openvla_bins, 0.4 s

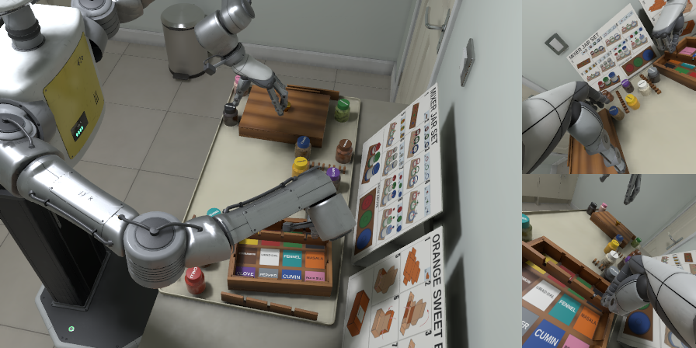R 130 139 1213, 0 66 75, 6 -75 66, 0, tips 18 45 133, 18 54 135, 7 47 72, -11 44 63. L -8 -178 1341, 0 65 76, -99 -13 10, 104, tips 9 10 133, 25 -112 135, 6 -113 135, -11 -113 131. Base. Camera 1099, 0 -65 -76

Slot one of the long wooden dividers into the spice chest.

80 122 127 128 129 129 1 128 128 128 128 128 128 128 128 127 128 128 127 128 128 128 128 128 128 255 128 128 128 128 128 128 128 128 128 128 128 128 128 128 128
